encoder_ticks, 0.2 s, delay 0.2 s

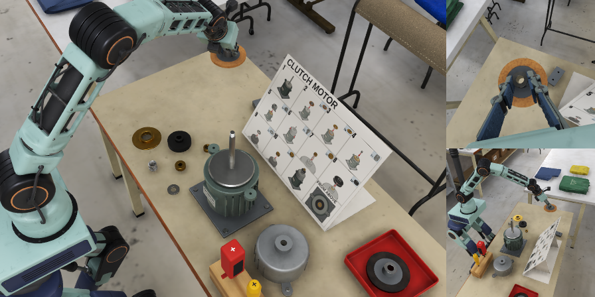R joints 4 36 26 88 1 27 -28, 685 229 239, 45 37 -82, 64 -77 0, 29. Torso joints 306. Base. Camera 93 -676 1130, 33 52 -79, 84 -54 0
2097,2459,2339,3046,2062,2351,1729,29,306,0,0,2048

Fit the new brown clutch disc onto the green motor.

2302,2335,2474,3145,2153,2436,1566,20,307,0,0,2048
